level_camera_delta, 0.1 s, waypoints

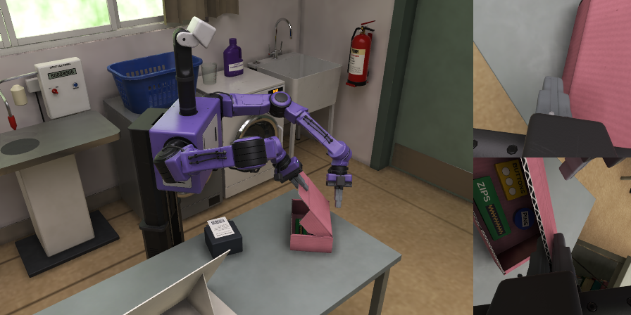R 231 870 1312, 61 79 -9, 78 -62 -11, 6. L 379 978 1350, -6 87 -49, -100 -3 7, 0. Base. Camera 1889, -1 49 87, 100 3 0

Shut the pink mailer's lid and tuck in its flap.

R501501500502501500494 L490538448491507498500 B500500500
